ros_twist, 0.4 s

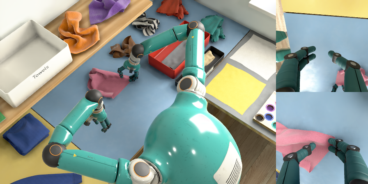R 506 -328 24, 29 14 -95, -86 -39 -32, 33, tips 0 -25 145, 12 24 146, -12 24 146. L 415 47 141, 1 0 -100, 98 -17 1, 33, tips 0 25 146, 12 -25 147, -12 -24 147. Base. Camera -207 657 1614, 31 -48 -82, -87 -50 -4

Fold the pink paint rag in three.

right_twist: {linear: {x: -0.045, y: 0.000, z: 0.000}, angular: {x: -0.01, y: 0.00, z: -0.23}}
right_gripper: {position: 0.035}
right_thumb: {thumb_x: 0.000, thumb_y: 0.000, thumb_z: 0.000}
right_index: {index_x: 0.000, index_y: 0.000, index_z: 0.000}
right_middle: {middle_x: 0.000, middle_y: 0.000, middle_z: 0.000}
left_twist: {linear: {x: 0.000, y: 0.000, z: 0.000}, angular: {x: 0.00, y: 0.00, z: 0.00}}
left_gripper: {position: 0.032}
left_thumb: {thumb_x: 0.000, thumb_y: 0.000, thumb_z: 0.000}
left_index: {index_x: 0.000, index_y: 0.000, index_z: 0.000}
left_middle: {middle_x: 0.000, middle_y: 0.000, middle_z: 0.000}
cmd_vel: {linear: {x: 0.000, y: 0.000}, angular: {z: 0.000}}
